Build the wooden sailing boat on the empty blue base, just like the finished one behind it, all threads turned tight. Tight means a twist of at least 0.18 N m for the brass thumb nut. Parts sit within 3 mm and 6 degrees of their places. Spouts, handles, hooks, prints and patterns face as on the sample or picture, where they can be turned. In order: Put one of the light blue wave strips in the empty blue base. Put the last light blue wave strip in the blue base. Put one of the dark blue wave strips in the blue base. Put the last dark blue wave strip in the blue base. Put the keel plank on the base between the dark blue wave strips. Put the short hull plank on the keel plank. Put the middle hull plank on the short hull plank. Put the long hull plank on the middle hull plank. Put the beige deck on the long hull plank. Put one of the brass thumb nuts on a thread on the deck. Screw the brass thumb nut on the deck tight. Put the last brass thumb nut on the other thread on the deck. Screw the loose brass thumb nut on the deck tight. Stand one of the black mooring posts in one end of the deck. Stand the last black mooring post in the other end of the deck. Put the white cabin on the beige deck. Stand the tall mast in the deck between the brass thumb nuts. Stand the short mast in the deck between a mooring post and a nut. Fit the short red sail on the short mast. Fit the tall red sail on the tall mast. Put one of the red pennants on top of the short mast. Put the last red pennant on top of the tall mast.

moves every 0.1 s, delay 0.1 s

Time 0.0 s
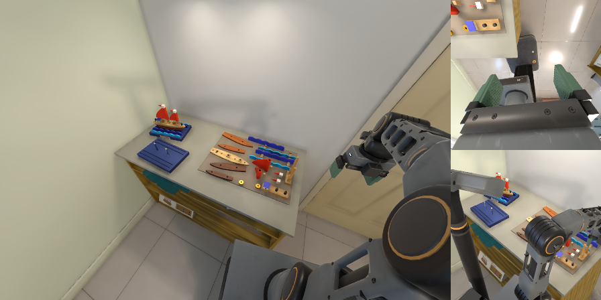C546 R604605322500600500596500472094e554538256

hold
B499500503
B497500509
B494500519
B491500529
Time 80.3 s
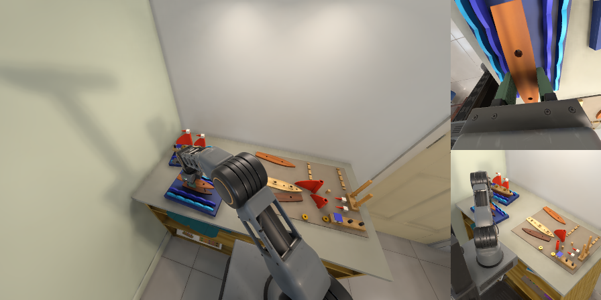C546 R461664355501600500535500594038e507572298

R500508500
R500508500
hold
hold
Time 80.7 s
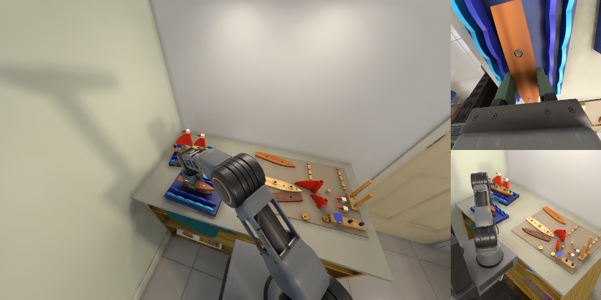C546 R461667355500600500535500594038e507573299

hold
hold
R500509500
R501518500
R501521500
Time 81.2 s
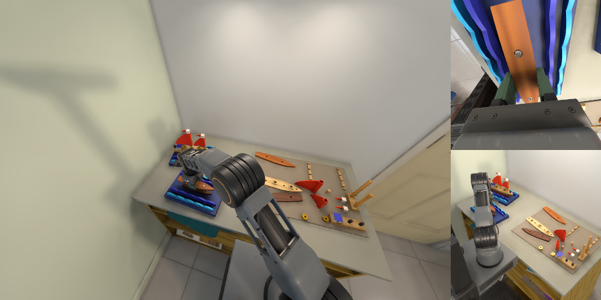C546 R461669355500600500535500594038e506575300

R500519500
R500514500
R500509500
R500504500
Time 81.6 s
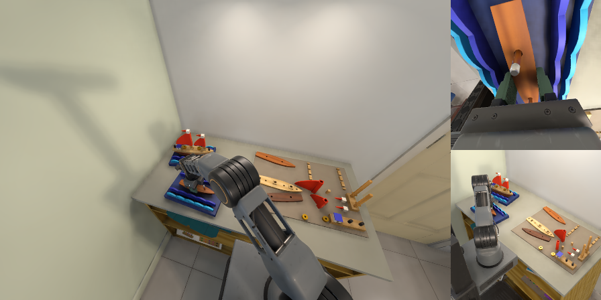C546 R461677355500600500535500594038e505579301

hold
hold
R500501500500500500511
hold
hold
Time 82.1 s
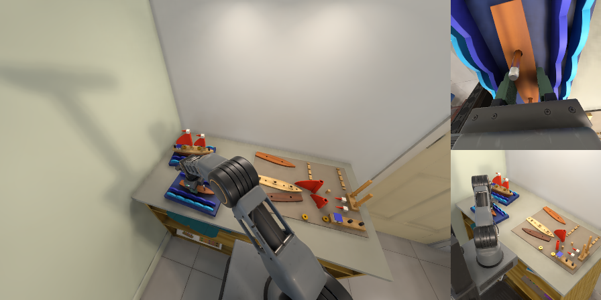C546 R461677355500600500535500594038e505579301

hold
hold
hold
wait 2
R501484500500500500506
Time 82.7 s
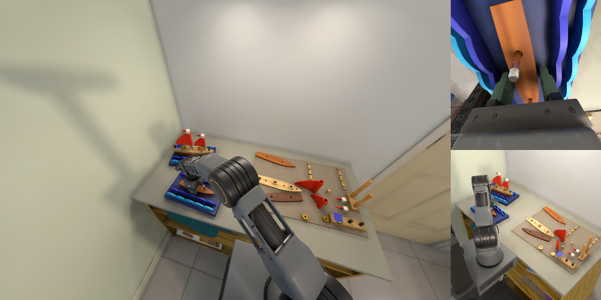C546 R461678355500600500535500594049e505579301

R502467500500501500500
R509455499500506500500
R518453498500512500500
R532461498500521500500
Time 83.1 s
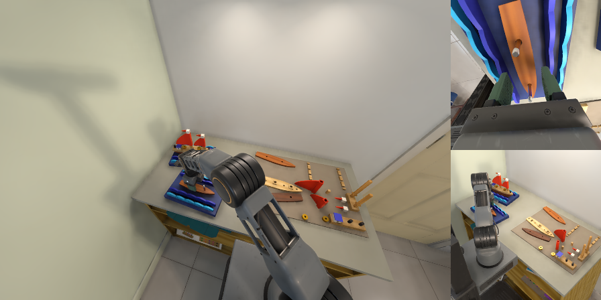C546 R464663355500600500540500591055e510568297

R544475496500528500500
R552491496500533500500
R555501496500536499500
R555507495499538499500
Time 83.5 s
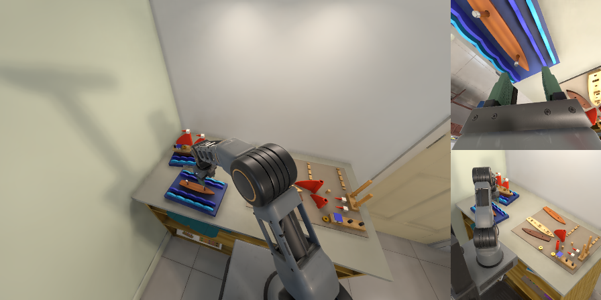C546 R484654353500600501575500566055e522557293

R555509495500538500500
R555510495500538500500
R555509495500539500500
R554509496500540499500
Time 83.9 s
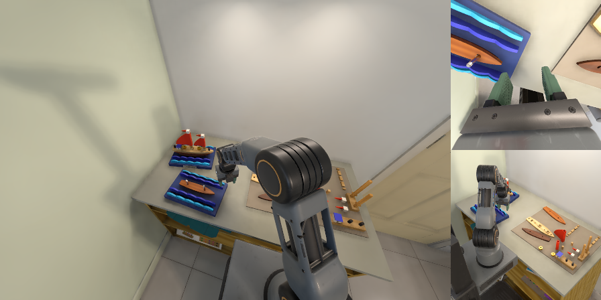C546 R508658351500600500599500513055e532553291

R554509495500540499500
R555509495500540500500
R555509495500541500500
R555509496500542499500
